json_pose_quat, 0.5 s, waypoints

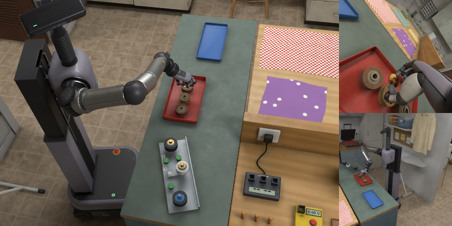R 528 44 968, 2 0 -100, 98 -21 2, 14, tips 14 21 90, 14 58 92, 5 38 53, -8 35 47. Base. Camera 528 -1162 2381, -5 60 -80, 100 -1 -7
{"arm": {"position": [0.528, 0.044, 0.968], "rotation": [0.007, 0.778, 0.629, 0.009], "gripper": 0.014, "thumb": [0.014, 0.021, 0.090], "index": [0.014, 0.058, 0.092], "middle": [0.005, 0.038, 0.053], "ring": [-0.008, 0.035, 0.047]}, "base": [0.000, 0.000, 0.000]}

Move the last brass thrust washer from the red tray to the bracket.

{"arm": {"position": [0.516, -0.095, 0.981], "rotation": [0.008, 0.785, 0.619, 0.004], "gripper": 0.000, "thumb": [0.014, 0.028, 0.088], "index": [0.015, 0.050, 0.089], "ring": [-0.008, 0.036, 0.046]}}
